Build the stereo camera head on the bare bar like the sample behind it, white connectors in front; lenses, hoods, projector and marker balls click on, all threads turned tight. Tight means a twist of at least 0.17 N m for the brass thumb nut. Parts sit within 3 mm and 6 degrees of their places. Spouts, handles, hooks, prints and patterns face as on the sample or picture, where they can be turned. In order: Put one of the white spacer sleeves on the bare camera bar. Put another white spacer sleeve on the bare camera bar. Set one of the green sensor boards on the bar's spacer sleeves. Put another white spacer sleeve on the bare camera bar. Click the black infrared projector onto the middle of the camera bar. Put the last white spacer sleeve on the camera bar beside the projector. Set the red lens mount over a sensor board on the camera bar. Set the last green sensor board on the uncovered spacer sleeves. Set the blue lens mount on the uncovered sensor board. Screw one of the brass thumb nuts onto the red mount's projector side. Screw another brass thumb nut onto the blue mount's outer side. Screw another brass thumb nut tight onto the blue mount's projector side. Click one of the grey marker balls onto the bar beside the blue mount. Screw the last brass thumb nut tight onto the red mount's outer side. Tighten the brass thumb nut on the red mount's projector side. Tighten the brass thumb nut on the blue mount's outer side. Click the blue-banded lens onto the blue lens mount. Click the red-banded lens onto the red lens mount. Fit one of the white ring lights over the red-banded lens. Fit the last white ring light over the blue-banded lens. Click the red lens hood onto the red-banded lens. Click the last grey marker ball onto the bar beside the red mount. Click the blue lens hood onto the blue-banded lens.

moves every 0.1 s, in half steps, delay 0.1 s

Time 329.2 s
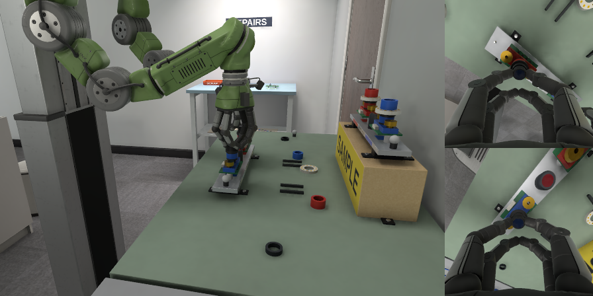C519 R507561436501600498587500549017t518483646i518516646m482506643r482495643e434524434 L510561479498600500541501409017t518517646i518484646m482494643r482506643e448516519

hold
R498500500500500498500
hold
hold
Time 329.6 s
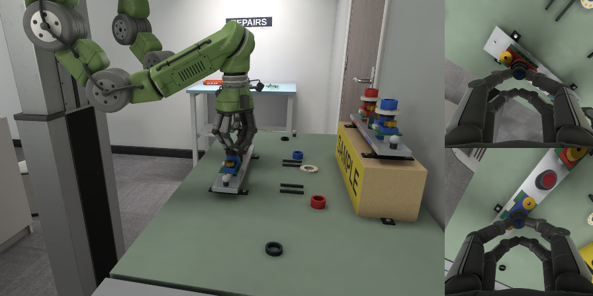C519 R507562436501600498587500549017t518483646i518516646m482506643r482495643e434524434 L510562479498600500541501409017t518517646i518484646m482494643r482506643e448517519

hold
hold
R498506500 L498506500
R498512500 L498512500
R498514500 L498514500
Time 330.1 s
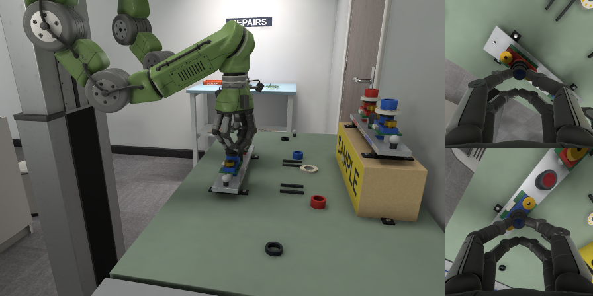C519 R507562436501600498587500549017t518483646i518516646m482506643r482495643e433525434 L510563479498600500541501409017t518517646i518484646m482494643r482506643e448517519

R500518498 L498518500i500515495m500505498r500495498
R500524498t500514494i500479491m500489494r500511494 L500524502t500489496i500517494m500507497r500493497
R500526498t500516494i500478491m500487493r500513493 L502526501t500488496i500519493m500509496r500491496
R500530498t500519492i500474488m500483491r500517491 L502530501t500487495i500520492m500510495r500490495
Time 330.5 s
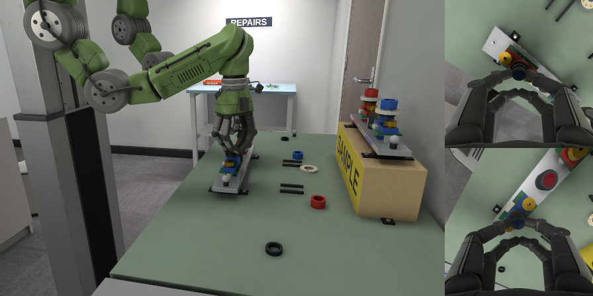C519 R507564436502600499587498549016t518483645i518515645m482506643r482495643e434525434 L510564479500600500541500409017t518516646i518484645m482494643r482506643e448518519

R501532498t500521491i500472486m500481489r500519489 L502532501t500492497i500514496m500503498r500497498
Ri500471486m500480488r500520488 Lt500496499i500508499m500498501r500502501
Rt500522490m500479487r500521487
Rt500523490i500470485m500478487r500522487
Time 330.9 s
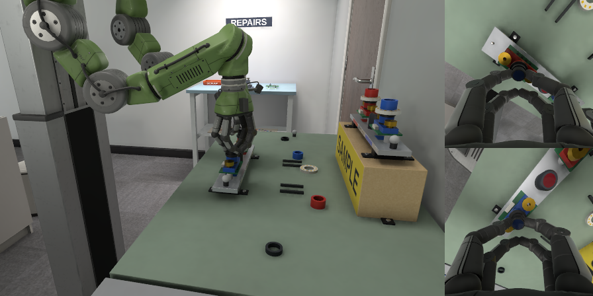C519 R507564436503600500587498550015t518483645i518514644m482505642r482495642e434525434 L510564479501600500541500409017t518516645i518483644m482493643r482507644e448518519

Rt500524489i500469484m500477486r500523486
Rt500525489i500467483m500476485r500524485
R500520498 L501518504
R498508499 L499508502
R498500499 L499500502
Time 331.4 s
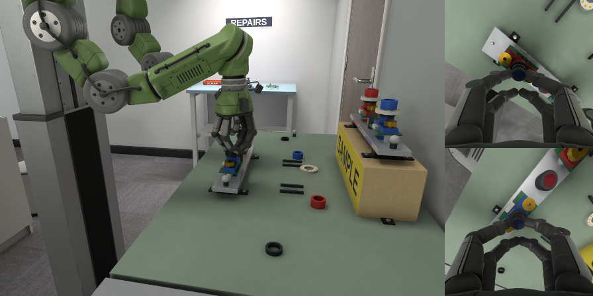C519 R507563436502600500587498550015t518484645i518515644m482505642r482495642e434525434 L510564479500600501541501409018t518516645i518483645m482492644r482508644e448518519

R498494500t500524489i500468483m500478486r500523486 L499494502
R498490500t500522490i500470484m500479488r500521487 L497492503t500494498i500511497m500501499r500499499
R498488500t500520491i500472485m500482490r500519489 L496490501t500493498i500512497m500503499r500497499
Rt500518492i500474487m500484491r500516491 Lt500491497i500513495m500504498r500496498
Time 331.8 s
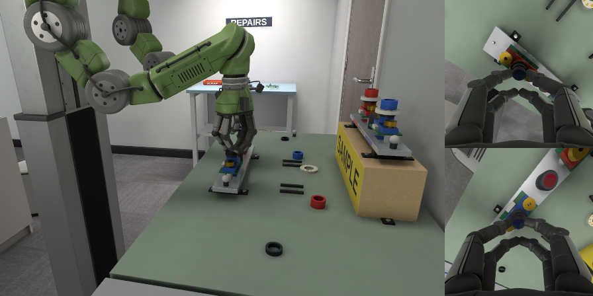C519 R507563436501600499587500549015t518483646i518515646m482505642r482495642e433525434 L510563479498600500541501409018t518517646i518483647m482493643r482507644e448517519

R498490500t500517492i500476488m500486492r500514492 Lt500489497i500515495m500505498r500495498
Rt500516493i500478490m500488494r500513494 Lt500488496i500517493m500506497r500493497
Rt500515494i500479490m500489495r500511494 Lt500487495i500518493m500508497r500492497
Rt500511496i500484493m500492496r500508496 Lt500489496i500517494m500506498r500494498
Rt500504499i500494498m500497499r500503499 L496494501t500491497i500513495m500503499r500497499
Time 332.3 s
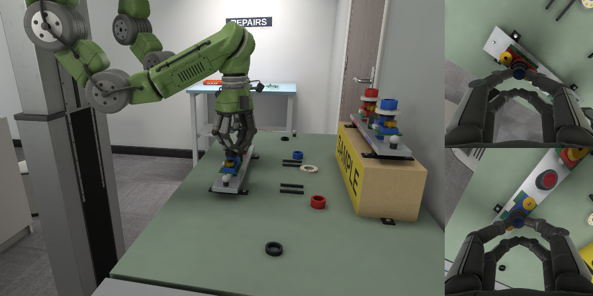C519 R507562436502600498587500549017t518482646i518516646m482506643r482494643e433525434 L510563479498600500541501409017t518517647i518484647m482494643r482506643e448517520

Rt500500499i500500499m500500499r500500499 L496492501t500493498i500511496m500501500r500499500
Rt500499500i500501500m500501500r500499500 Lt500494498i500508497m500498501r500502501
Rt500499499i500502500m500501500r500499500 Lt500495498i500507497m500497501r500503501
Rt500498500i500503500m500502500r500498500 Lt500496498i500505498m500496501r500504501
